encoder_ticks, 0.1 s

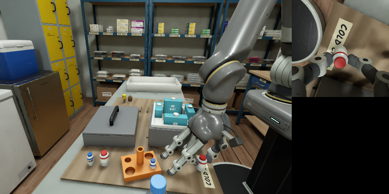R joints -7 20 16 132 -19 33 12, 417 148 55, -1 0 -100, 98 20 0, 23, tips 0 -25 176, 30 119 162, 0 22 178, -30 118 162. Torso joints 616. Base. Camera 620 499 418, -4 -92 -39, -100 4 2
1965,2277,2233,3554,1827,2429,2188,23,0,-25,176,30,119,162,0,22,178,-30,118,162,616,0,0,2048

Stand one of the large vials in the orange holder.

1984,2248,2244,3531,1835,2488,2146,8,0,-14,172,30,111,168,0,6,172,-30,110,168,617,0,0,2048
